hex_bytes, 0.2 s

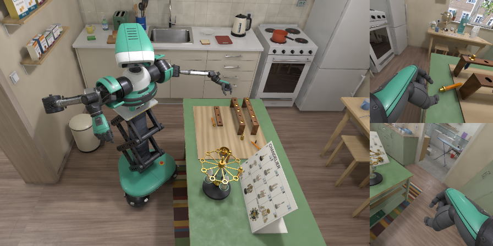R -333 898 846, 24 97 8, 29 1 -96, 16, tips 15 25 125, 15 68 125, 6 44 74, -10 40 66, -21 38 59. L 418 1216 1708, 27 70 -67, -93 0 -38, 19, tips 15 -23 124, 15 -71 125, 6 -44 74, -10 -40 66, -22 -39 59. Base. Camera 1278, 3 68 73, 100 -4 0

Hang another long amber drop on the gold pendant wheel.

800800800800800800D658008008008008008008008008008008008008008008008017FB7FE800800800CCF800800800800800800800800800800800800800800800800800800
